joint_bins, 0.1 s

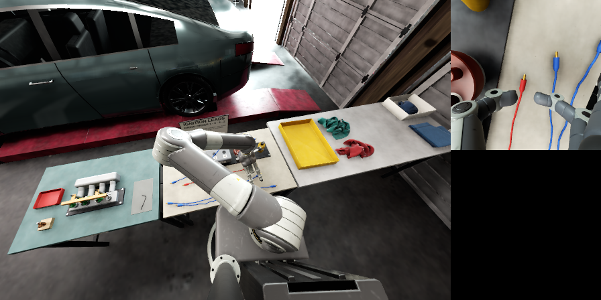R joints -60 76 -57 127 78 56 80, 447 -1 790, 0 -15 -99, -92 -38 6, 26, tips 0 -26 158, 30 125 157, 0 24 160, -30 125 157. Torso joints 830. Base. Camera 9 155 1686, 54 -2 -84, -3 -100 0

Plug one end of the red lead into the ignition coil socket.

122 135 130 127 135 123 136 44 128 128 128 128 128 128 128 128 128 128 128 128 128 128 128 128
